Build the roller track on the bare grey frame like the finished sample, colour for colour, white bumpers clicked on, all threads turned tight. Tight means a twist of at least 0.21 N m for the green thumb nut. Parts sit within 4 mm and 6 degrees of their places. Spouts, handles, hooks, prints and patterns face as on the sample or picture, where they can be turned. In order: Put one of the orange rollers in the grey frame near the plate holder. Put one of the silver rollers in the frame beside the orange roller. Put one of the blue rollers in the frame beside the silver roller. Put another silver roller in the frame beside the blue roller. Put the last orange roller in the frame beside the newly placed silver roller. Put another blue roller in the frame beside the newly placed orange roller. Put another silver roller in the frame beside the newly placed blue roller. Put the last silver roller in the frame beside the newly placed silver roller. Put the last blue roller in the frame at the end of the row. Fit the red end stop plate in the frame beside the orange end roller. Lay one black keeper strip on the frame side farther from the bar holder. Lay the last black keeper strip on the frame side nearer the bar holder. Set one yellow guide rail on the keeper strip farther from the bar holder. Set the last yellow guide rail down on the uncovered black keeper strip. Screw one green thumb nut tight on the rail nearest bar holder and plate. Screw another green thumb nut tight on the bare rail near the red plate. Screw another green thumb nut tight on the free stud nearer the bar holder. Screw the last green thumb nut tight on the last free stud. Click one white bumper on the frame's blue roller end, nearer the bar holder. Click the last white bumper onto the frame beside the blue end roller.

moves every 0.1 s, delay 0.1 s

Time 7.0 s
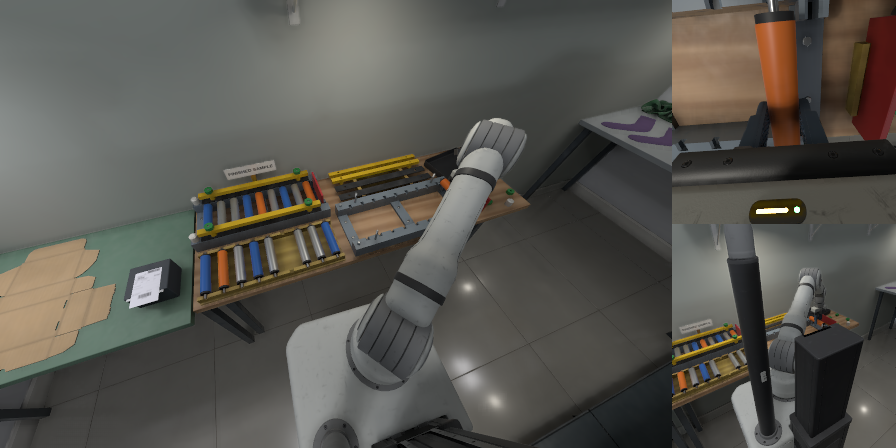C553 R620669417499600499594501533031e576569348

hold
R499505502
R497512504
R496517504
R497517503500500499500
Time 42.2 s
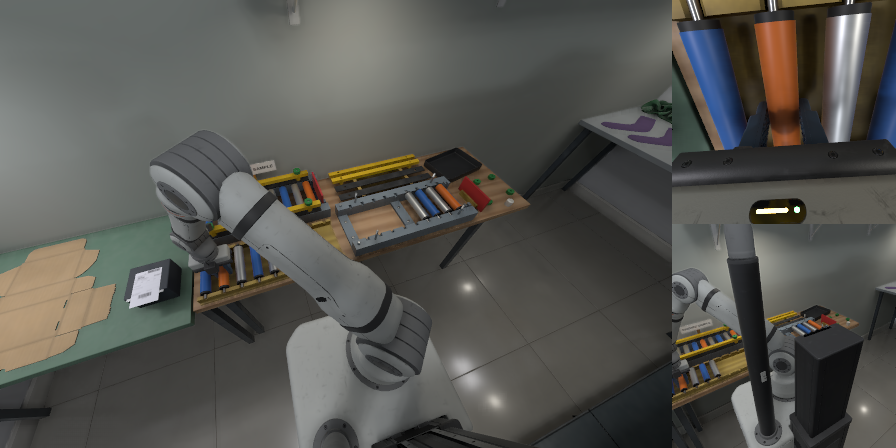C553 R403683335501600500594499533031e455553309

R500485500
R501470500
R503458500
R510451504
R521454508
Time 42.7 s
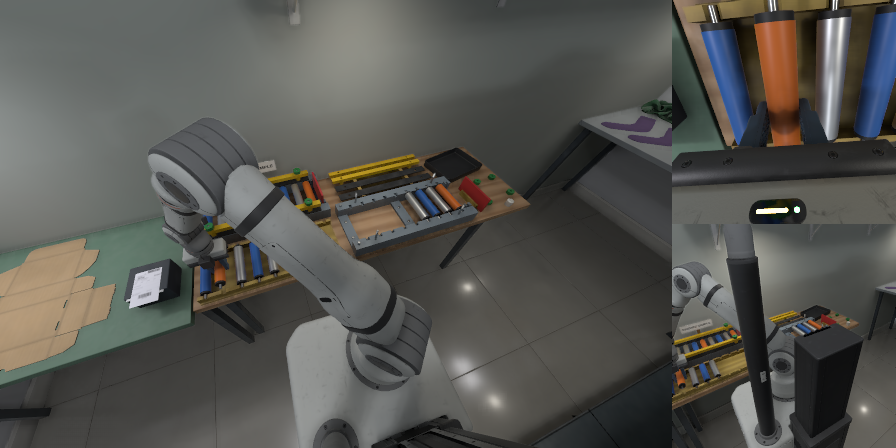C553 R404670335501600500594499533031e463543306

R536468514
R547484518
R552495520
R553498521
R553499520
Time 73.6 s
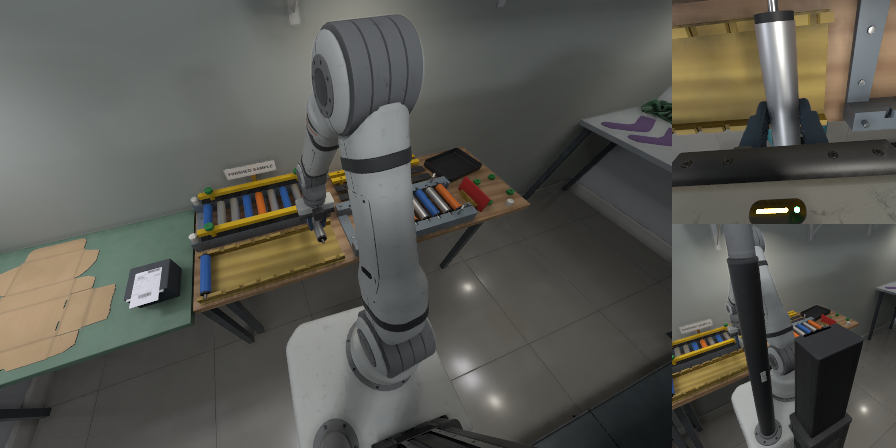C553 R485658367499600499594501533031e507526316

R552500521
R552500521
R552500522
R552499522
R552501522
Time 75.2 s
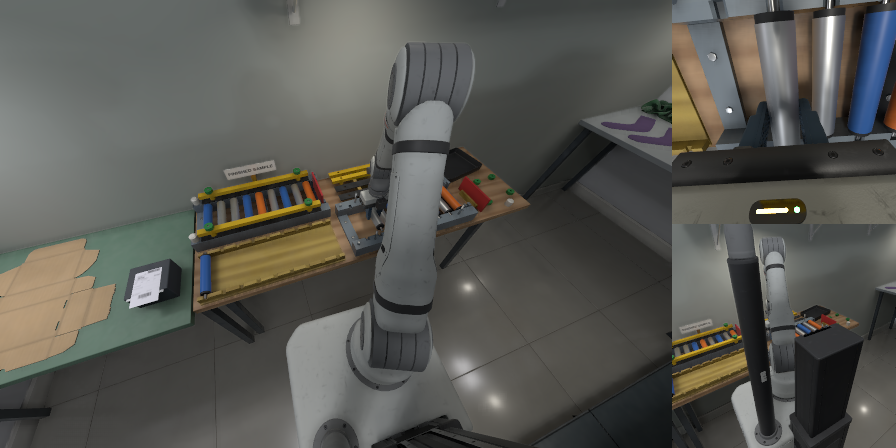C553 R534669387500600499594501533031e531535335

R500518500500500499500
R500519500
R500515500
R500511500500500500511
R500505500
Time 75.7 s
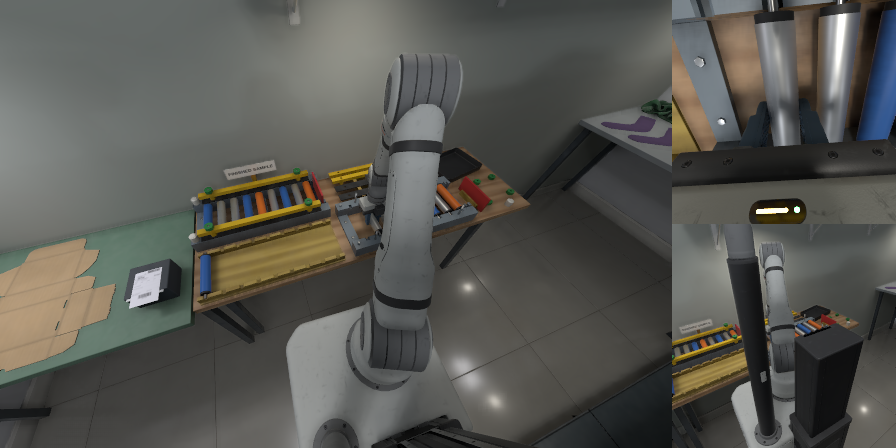C553 R534678387500600499594500533031e531540341

hold
hold
hold
hold
R500493500
R500485499
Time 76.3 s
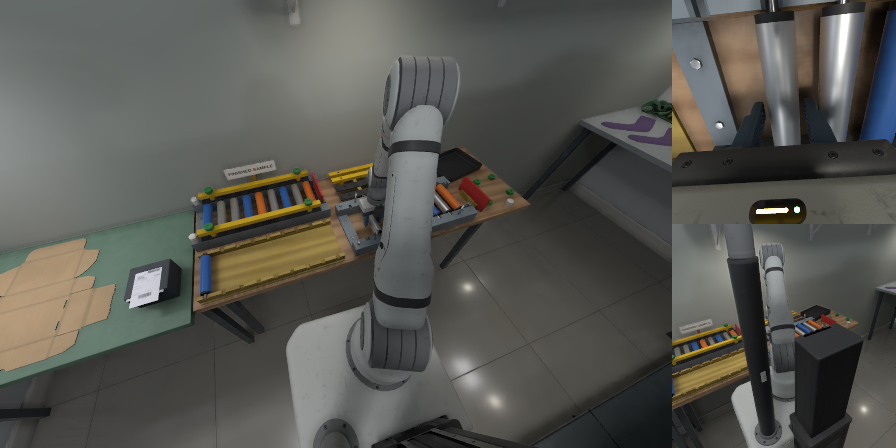C553 R534679387500600499595500533042e531540341

R497471498
R491462496501500500503
R474467490
R458480483
R449492481
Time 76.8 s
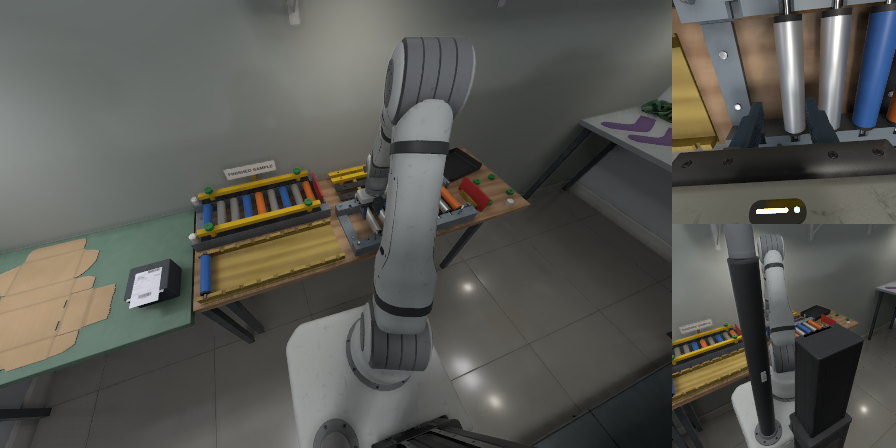C553 R526664385501600500595499533045e525530329

R447498479
R447500479
R446500479
R446501479499500501500
R446500479
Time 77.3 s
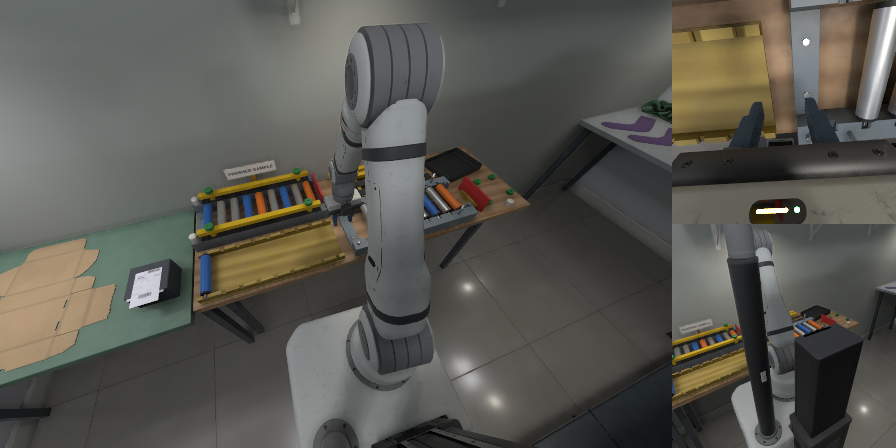C553 R499663373501600500594499533045e511528323

R446500478
R445500478
R446501478
R446500479
R446500480
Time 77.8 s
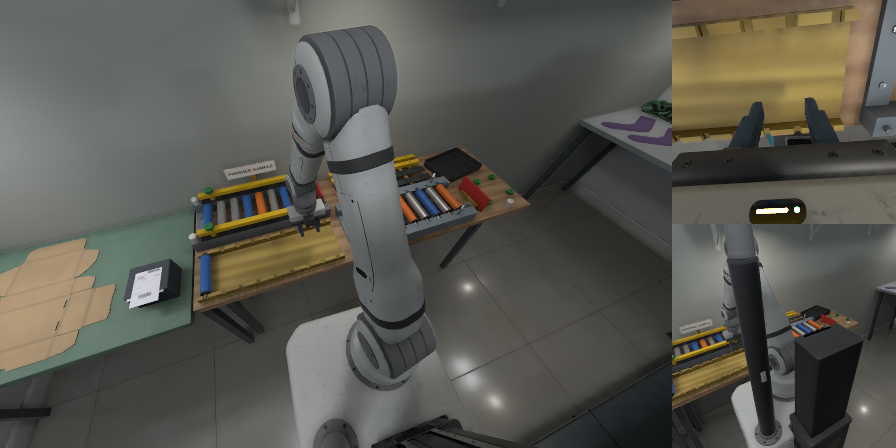C553 R471663362501600499594499533045e497529317

R445500480
R445501479
R446500479
R446500479
R446500479
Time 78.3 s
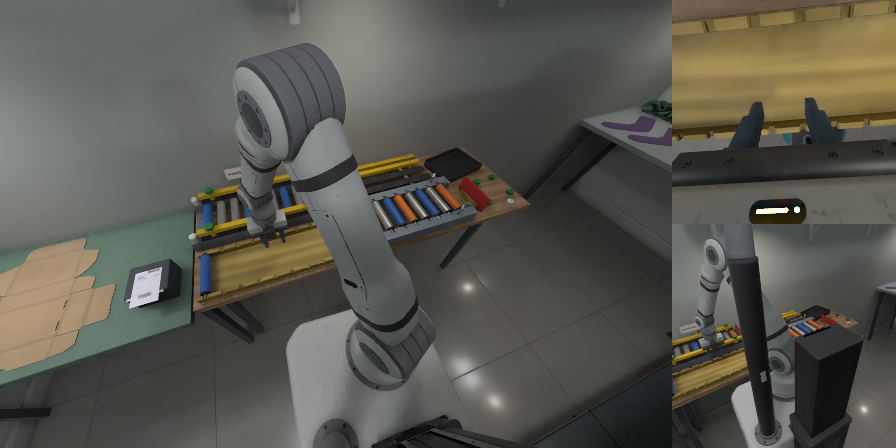C553 R443663351501600500594499533045e483532312

R446501479
R446500479
R446500479
R446500479
R447501479
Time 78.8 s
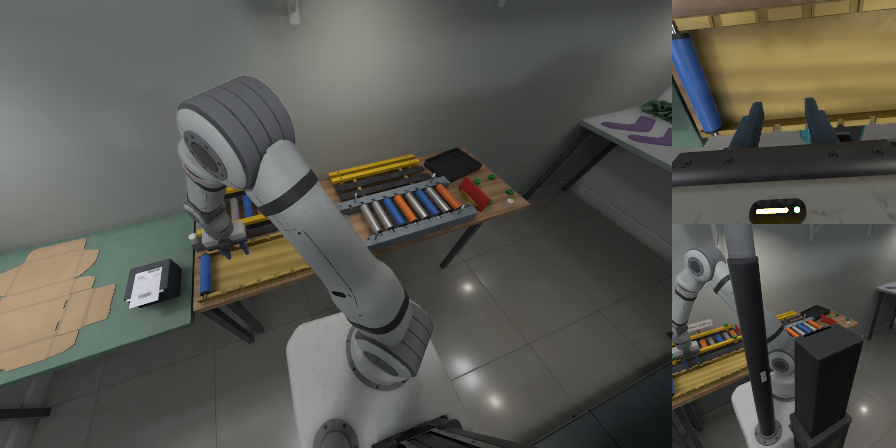C553 R415663340501600500594499533045e468539307

R448503479
R454512482
R462520485
R477521491
R490516496
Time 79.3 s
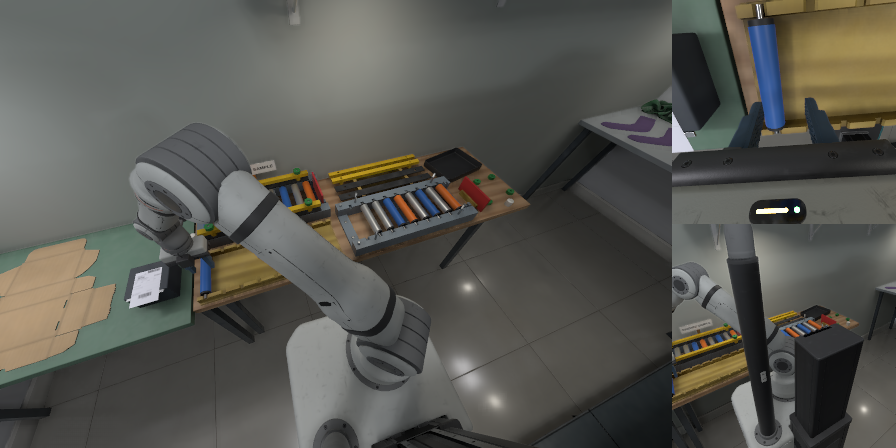C553 R391669330501600499594499533045e454551304

R498508500
R500503500
hold
R501500500
hold
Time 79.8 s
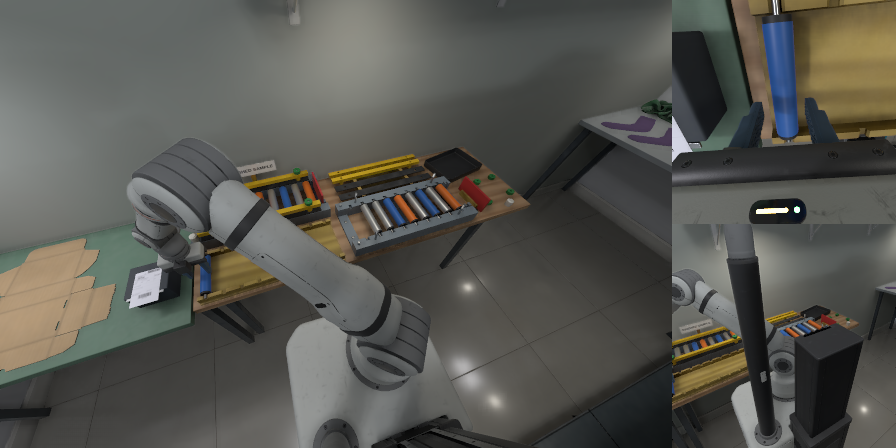C553 R390672330501600499594499533045e453552304

hold
R500505500
R500511500
R500518501
R500521501
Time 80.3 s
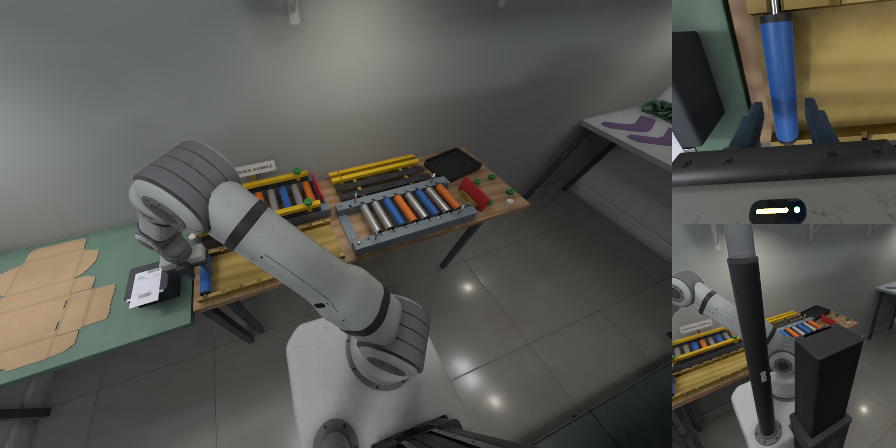C553 R390677330501600499594499533045e452555305

R501520500
R500515500500500501479
R500508500
R500503500
hold
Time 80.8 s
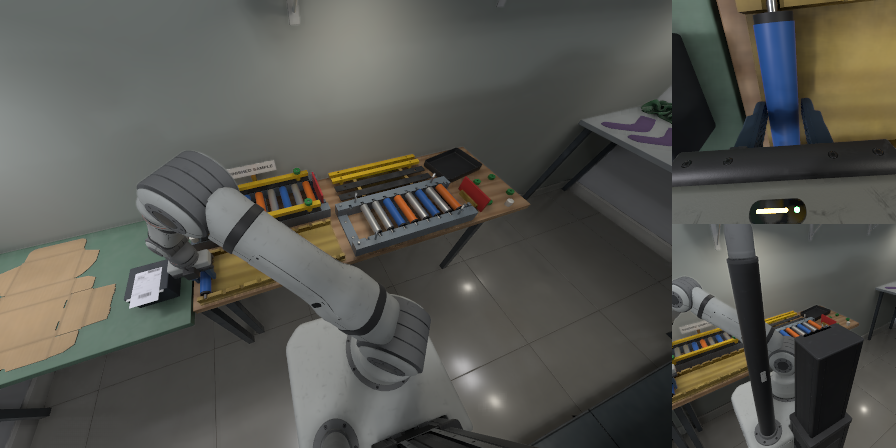C553 R390683330500600499594500533032e449558306

hold
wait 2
R500494500500500500490
R500485500
R500470500
R502458501
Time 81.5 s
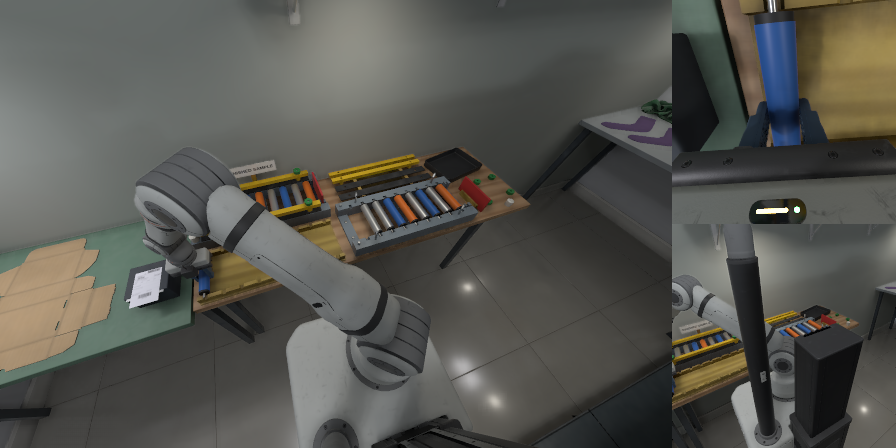C553 R390677330500600499594500533031e452555305

R510452504
R521454508
R535467514
R545482518
R551494520
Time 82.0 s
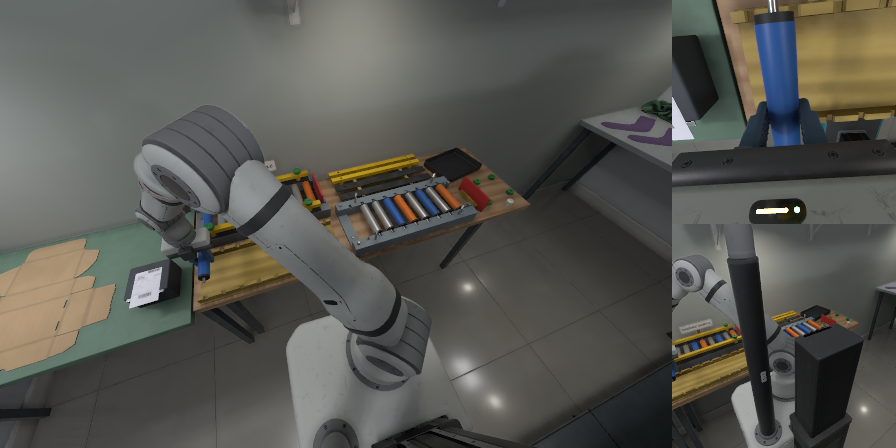C553 R403659335500600499594501533031e466540305

R553498521
R553500521
R553499521
R553499521
R553499520
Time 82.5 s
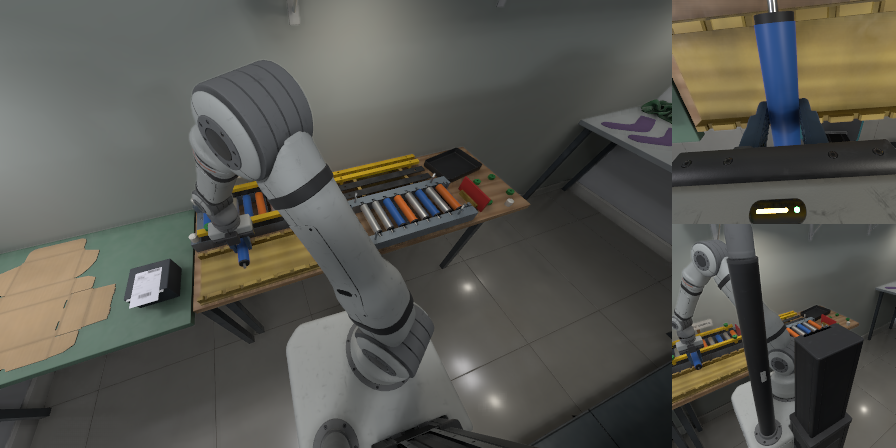C553 R431658346500600499594501533031e481532309

R553500520
R552500521501500499500
R552499521
R553499521
R553499521
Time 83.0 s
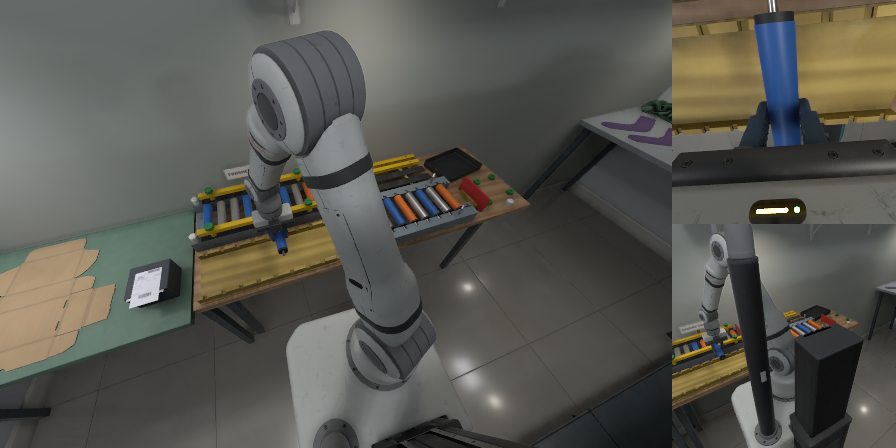C553 R459658357500600499594500533031e495527313

R553499521
R552499521
R552500521
R553500522
R553499522
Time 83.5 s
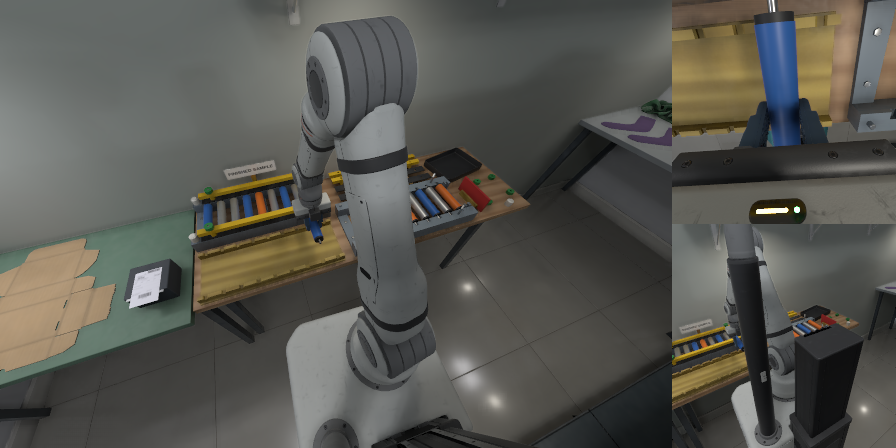C553 R486658368500600499594501533031e508526318

R553499521
R552500521
R552501522
R551504522
R543514517
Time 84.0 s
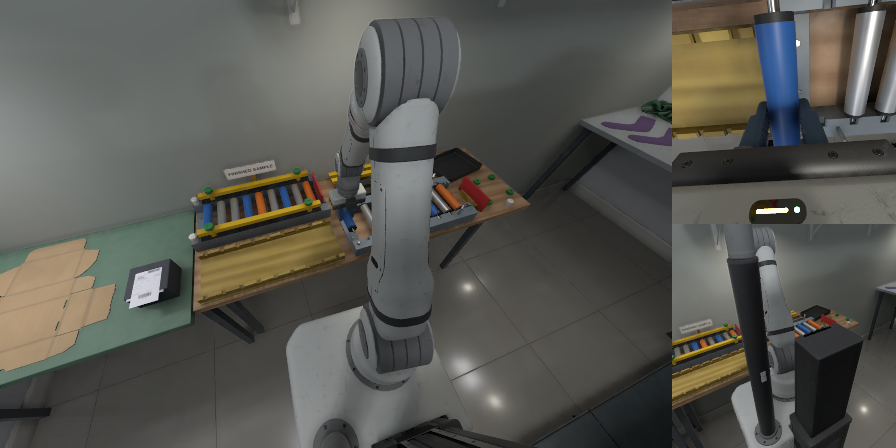C553 R513659379499600499594501533031e520527323

R531525513
R517525508
R506519504
R501509501
hold
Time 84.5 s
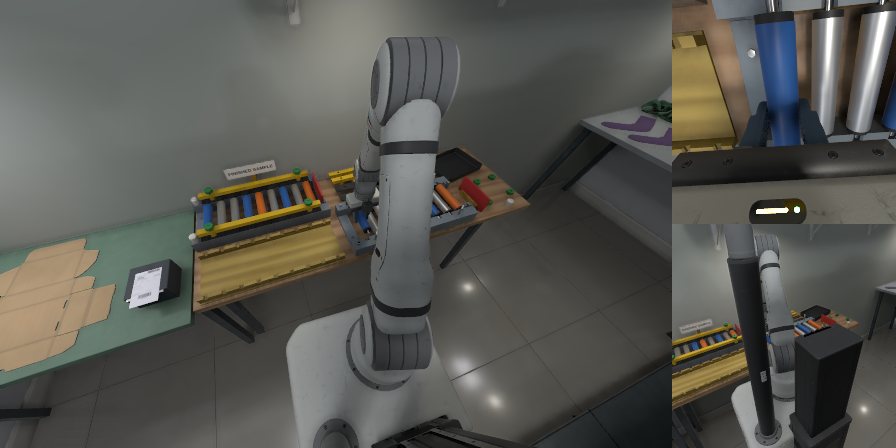C553 R522669383500600499594500533031e524533333

hold
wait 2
R500506500
R500513500
R500518500
R499519500
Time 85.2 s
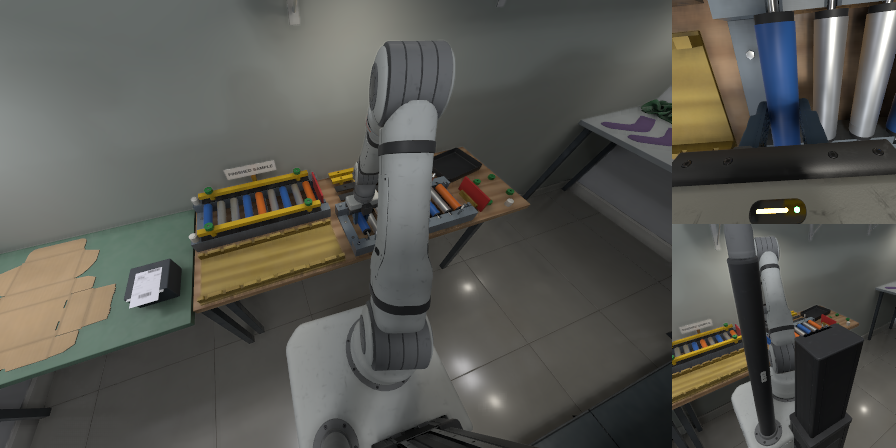C553 R522673383500600500594500533031e524536336

R499516500
R500511500500500500511
R501505499
hold
hold
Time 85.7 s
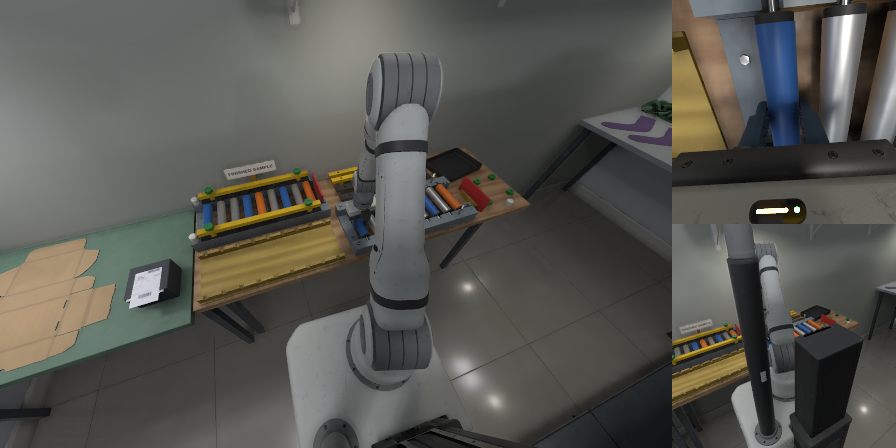C553 R522679383500600499594500533041e524539340

hold
hold
R500494500
R500486500
R500473500
R500462500
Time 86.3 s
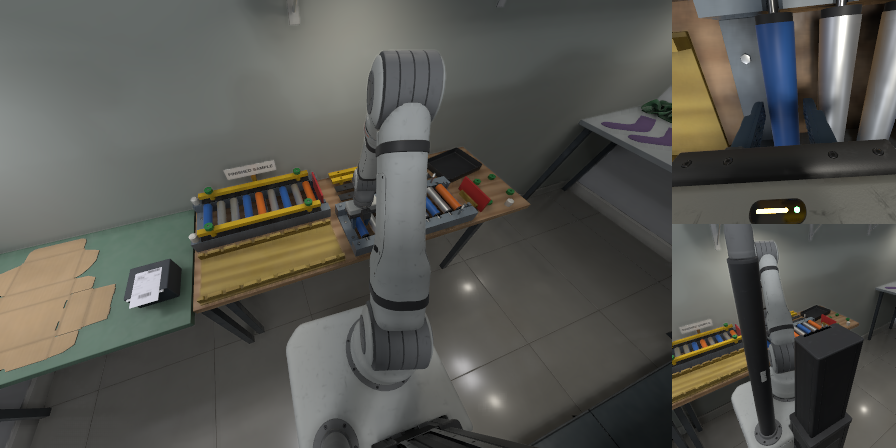C553 R522675383500600499594500533042e524535336

R500456500
R500458500
R500468500
R500480500
R500491499499500500500
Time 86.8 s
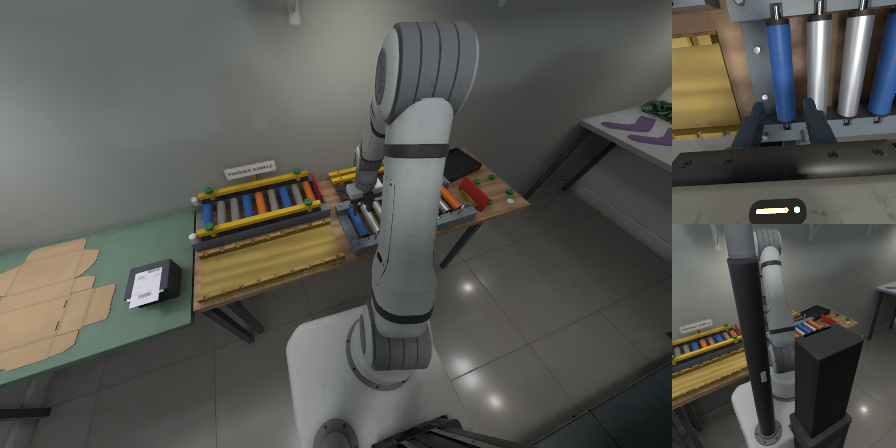C553 R522656383500600500594500533042e524527323

hold
R500500500
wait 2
B500500496
B500500490
B500500480
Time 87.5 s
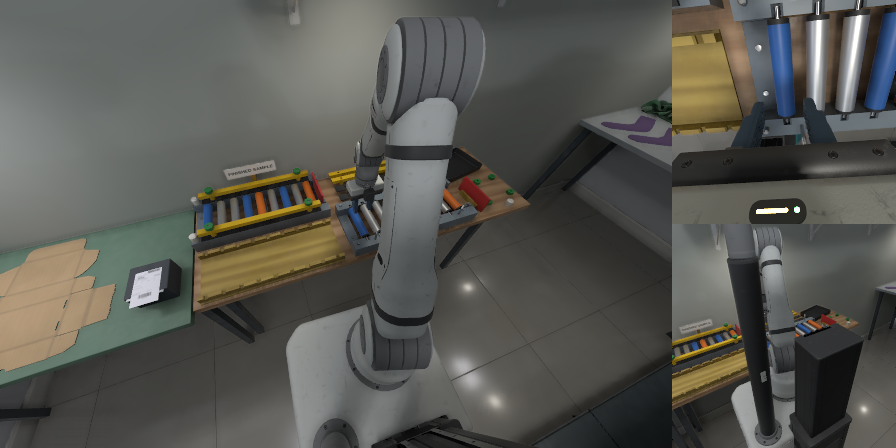C553 R522654383500600499594500533042e524527322

B500500469
B500499459
B500499450
R501500500 B500499440
B500498431
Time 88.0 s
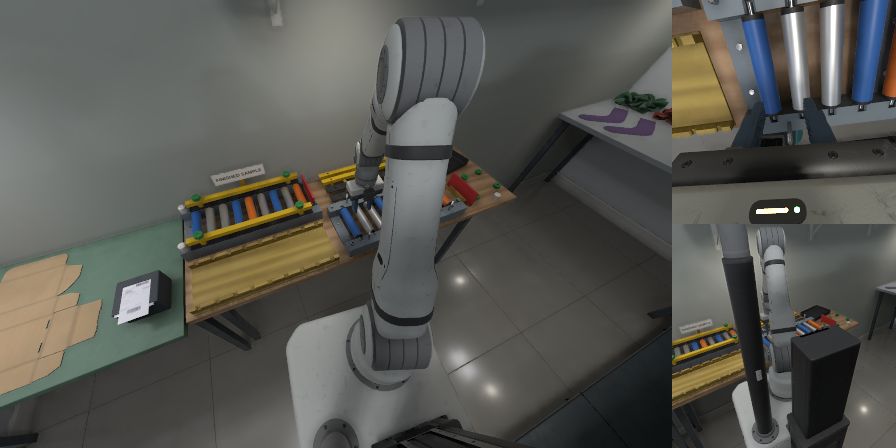C553 R522654383500600499594500533042e525527323

B500497422
B500496414
R501500500 B501495406
B501494400
B500494395
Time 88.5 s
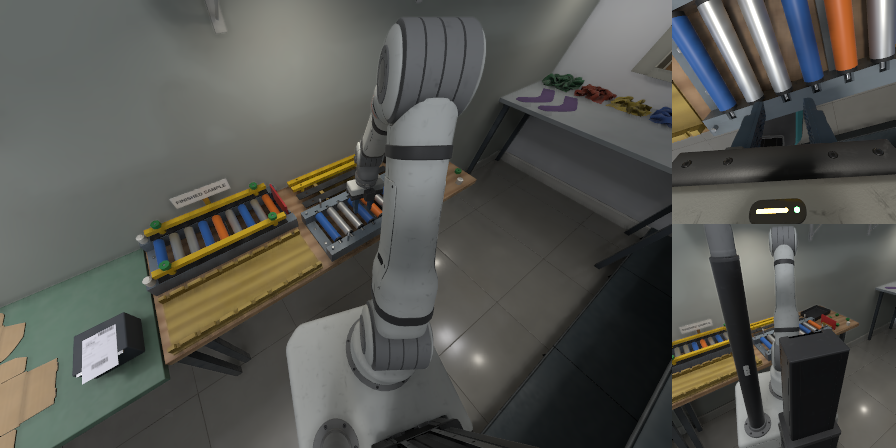C553 R522654383500600499594500533042e526527323

B500492390
B502489388
R502501502 B502489386
B500489383
B502485385
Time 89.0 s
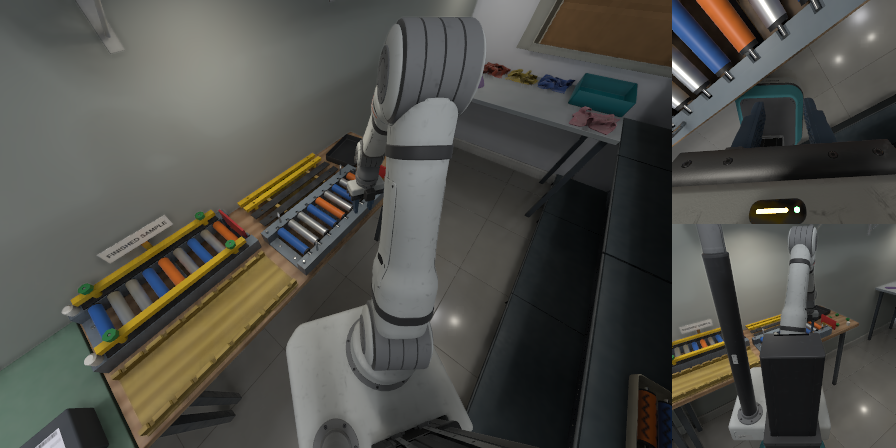C553 R522654383500600499594501533042e527527323

B503483388
B501484384
B503481388
B506476405
B502481416
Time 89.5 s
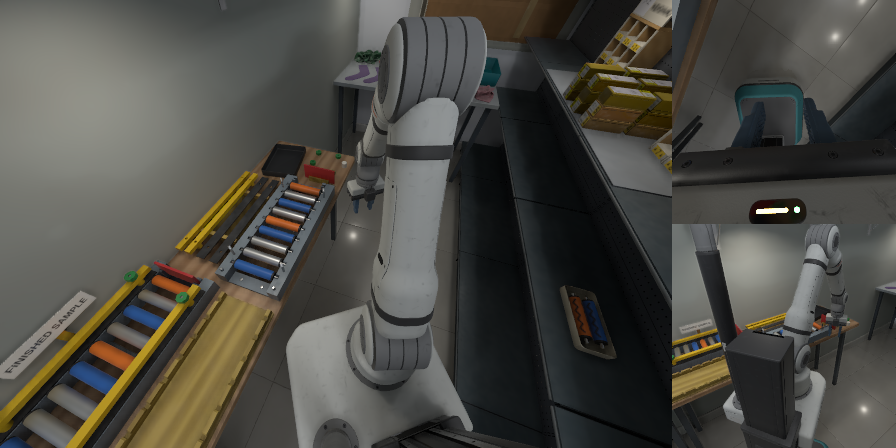C553 R522654383500600499595501533042e525527323

B501480415
R499499499 B502474426
B498475427
B497475423
B498471432
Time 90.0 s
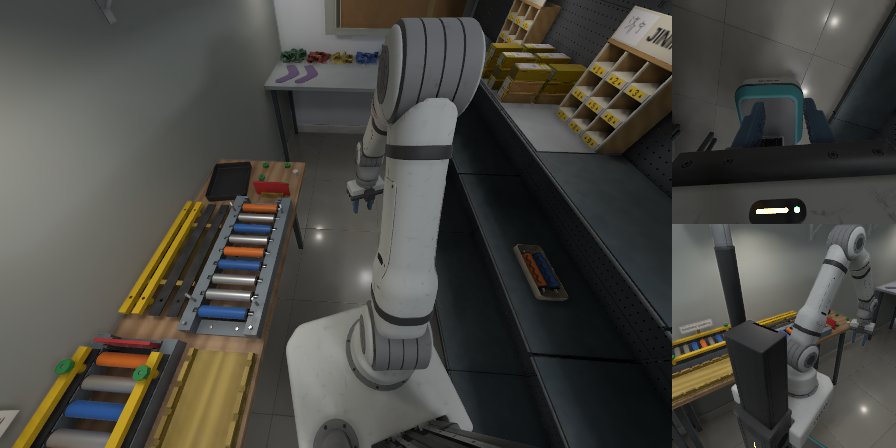C553 R522654383500600499594500533042e527527324

B497471437
B496471439
B497468447
B497467459
B496468467
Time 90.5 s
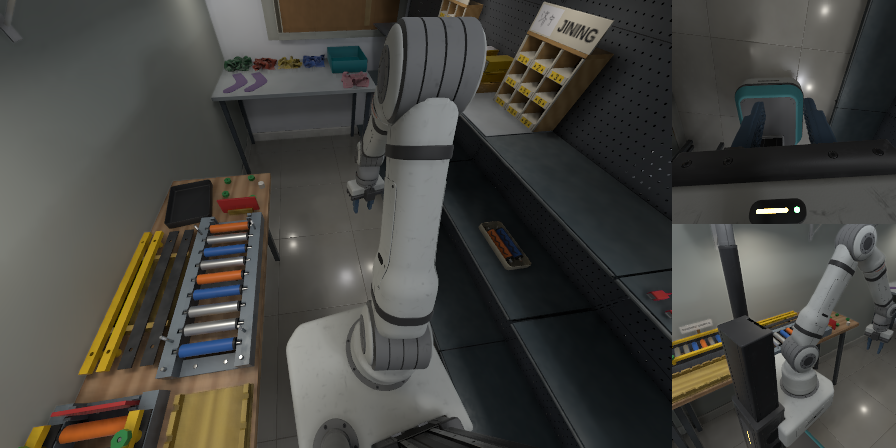C553 R522655383500600499594501533042e525527322

R498498498 B496467475
B496465485
R499500500
B500465493
B506465495
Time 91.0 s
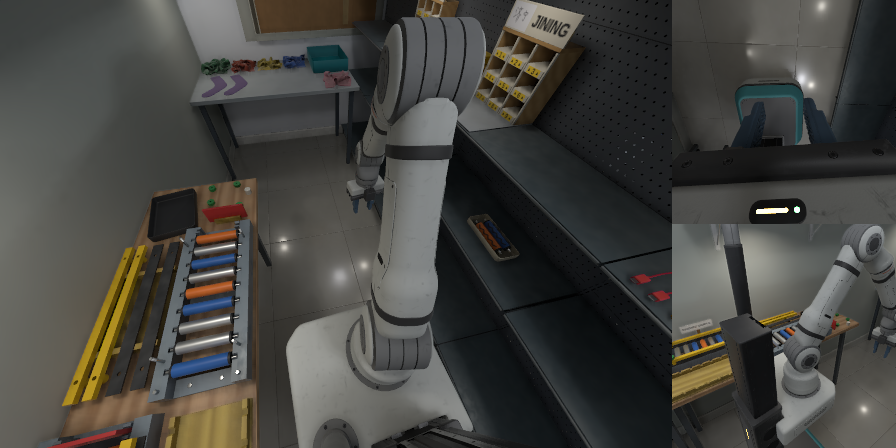C553 R522654383500600499594500533042e525526323

B512465505
R499501501 B518466515
B523466518
B528467518
B532467518
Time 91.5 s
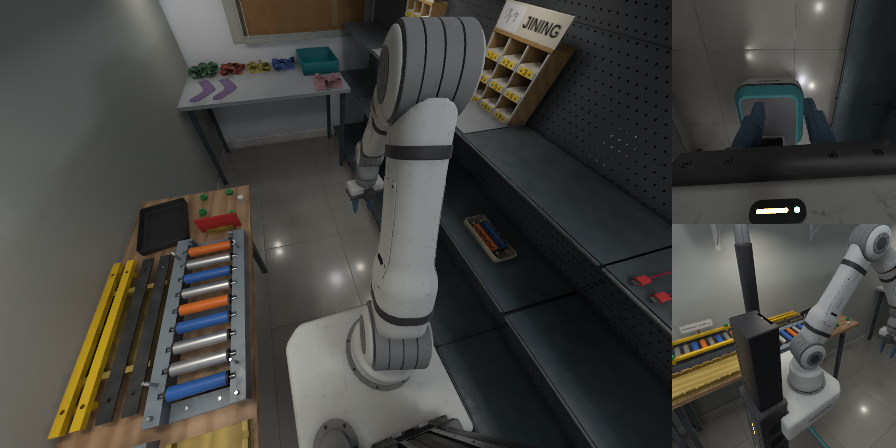C553 R522654383500600499594501533042e524526324

B537468518
B541468517
B544469517
B547469517
B550470518
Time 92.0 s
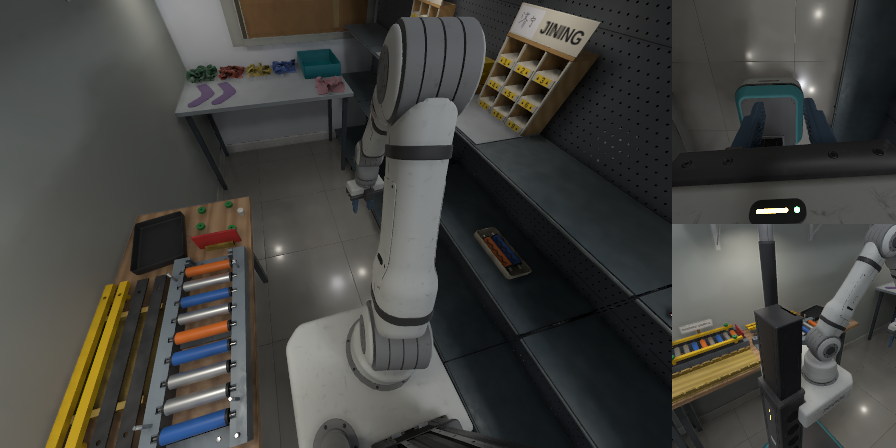C553 R522654383500600499594500533042e524527325

B552471518
B553471518
B553472517
B554473517
B554474518
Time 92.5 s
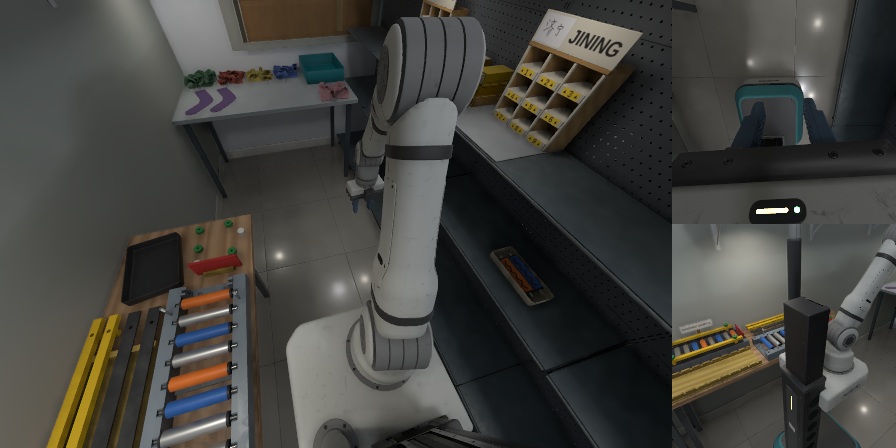C553 R522654383500600499594500533042e524527325

B552474518
B550475518
B549475518
B546476518
R499500500 B543477518
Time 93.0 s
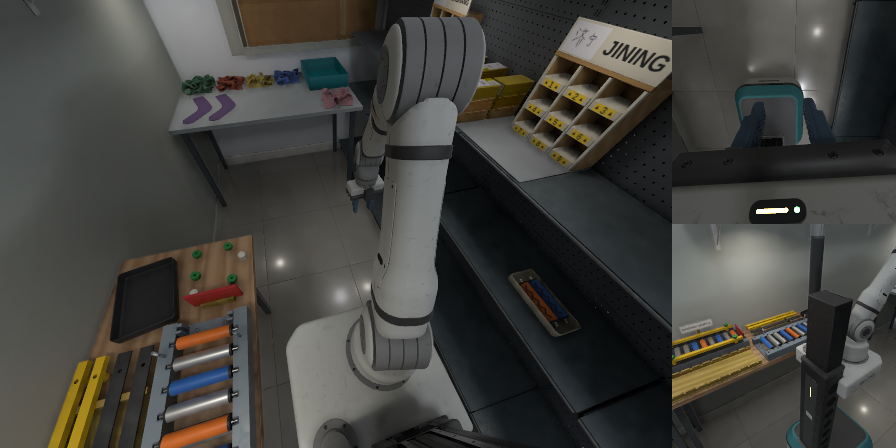C553 R522654383500600499594500533042e524526325

B539477518
B536477518
B531478518
B526478518
B521478519
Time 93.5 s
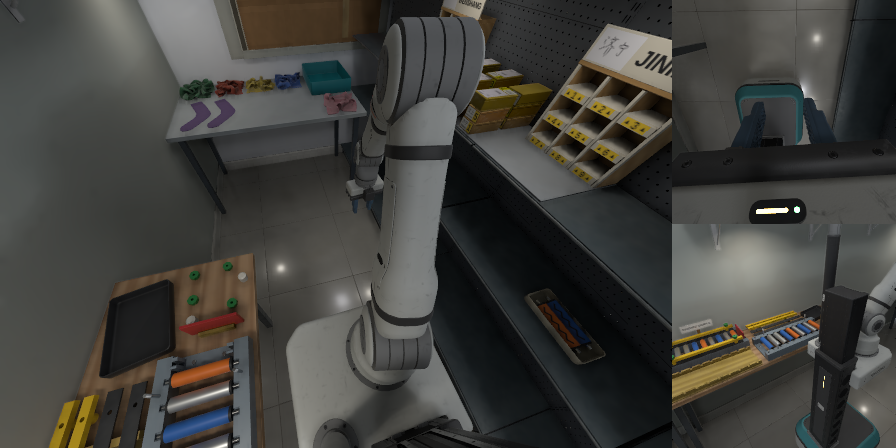C553 R522655383500600499594500533042e524527323

B517478519
B511478519
B506478519
B501479520
B499479522
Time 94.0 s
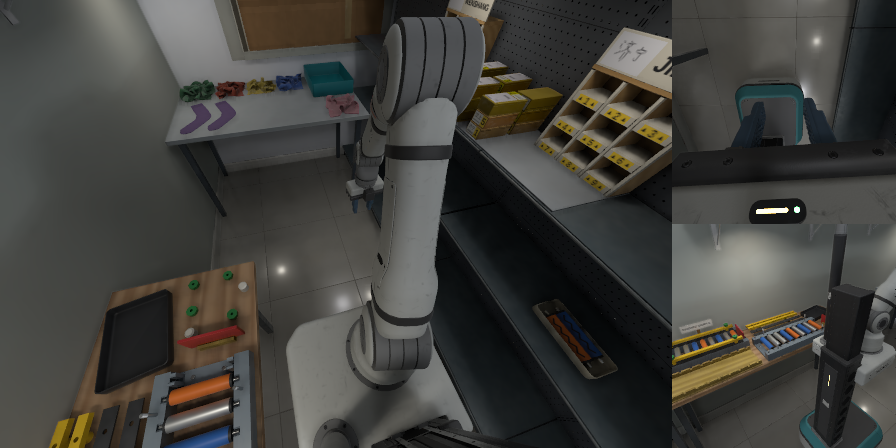C553 R522655383500600499594501533042e524527322

B499480524
B500480528
B500480538
B499481547
B499481556
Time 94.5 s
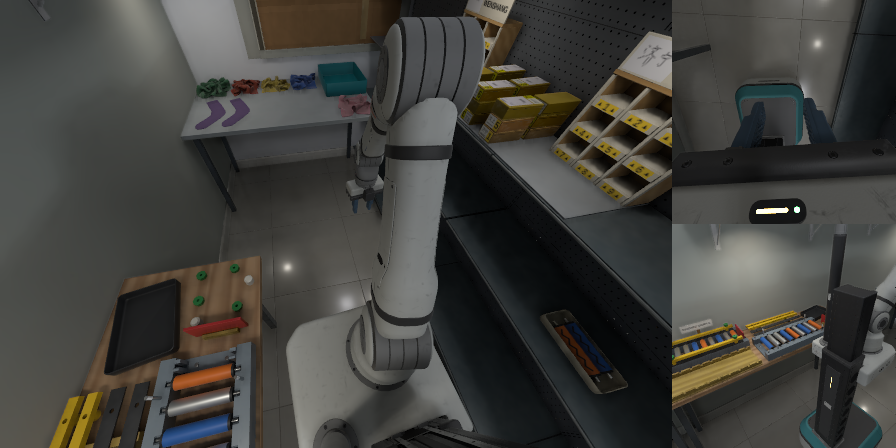C553 R521654383500600499594501533042e523527322

R499500500 B498482563
B499483572
B499484580
B499485590
R499500500 B499485600
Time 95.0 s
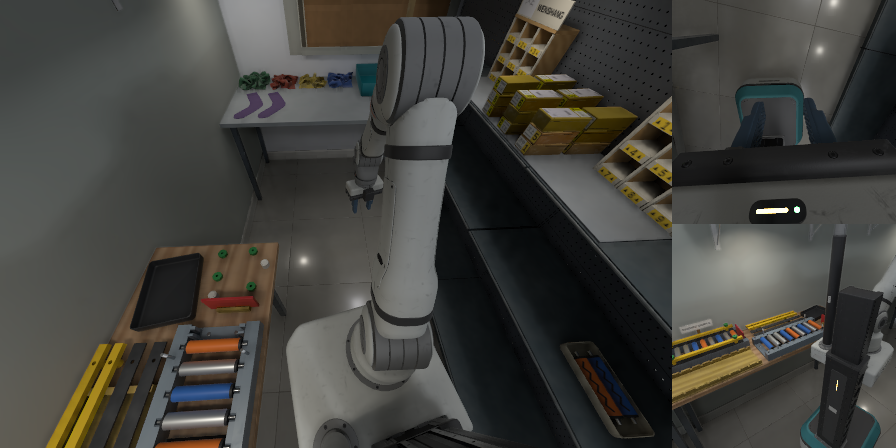C553 R521654383500600499594501533042e523527322

R499500499500499500500 B499487605
B499488611
B498489616
B498492618
B499494619
